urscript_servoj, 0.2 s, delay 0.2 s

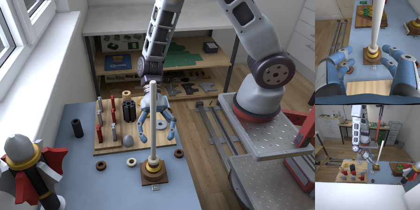R joints 13 35 130 67 58 -71, 704 106 126, 1 80 -60, 100 -2 -1, 70, tips 18 -43 146, 18 43 146, -18 42 146, -18 -42 146. Torso joints 365. Base. Camera 790 617 686, -13 -77 -63, -99 16 1
servoj([0.2283, 0.6074, 2.2640, 1.1780, 1.0037, -1.2433])
rq_move(114)
set_thumb([0.018, -0.043, 0.146])
set_index([0.018, 0.043, 0.146])
set_middle([-0.018, 0.042, 0.146])
set_ring([-0.018, -0.042, 0.146])
set_torso([0.365])
set_base([0.000, 0.000, 0.0000])

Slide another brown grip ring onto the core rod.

servoj([0.2375, 0.6640, 2.2319, 0.9299, 1.0633, -1.3120])
set_middle([-0.018, 0.043, 0.146])
set_ring([-0.018, -0.043, 0.146])
